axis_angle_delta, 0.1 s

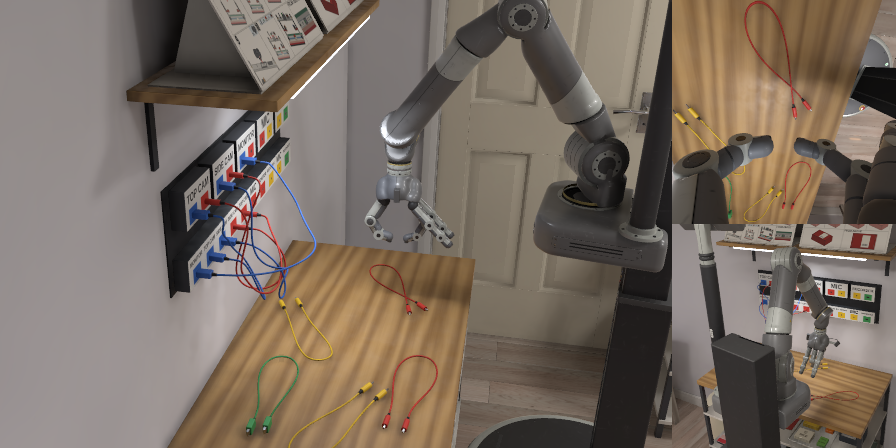R 492 110 964, -5 8 -100, -98 -20 3, 24, tips 0 -25 158, 30 125 157, 0 22 160, -30 124 158. Base. Camera -7 1846 1852, 32 -85 -42, -93 -36 1

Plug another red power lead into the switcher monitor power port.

position: -2.2 0.5 -4.3; rotation: -0.32 0.83 0.45 3.4; gripper: 2.3; thumb: 0.0 0.0 0.0; index: 0.0 0.0 0.0; middle: 0.0 0.0 0.0; ring: 0.0 0.2 -0.2
base: 0.0 0.0 0.0
